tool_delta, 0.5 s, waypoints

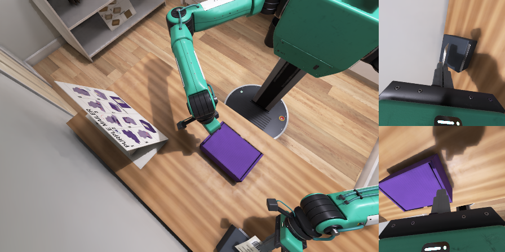R 79 666 238, 23 97 -3, -54 15 83, 0. L 224 618 -165, -48 70 -53, 47 71 52, 0. Base. Camera 1628, -1 94 35, 100 1 0

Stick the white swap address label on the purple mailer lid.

R506492501502498482500 L582547451500500500500 B500500500
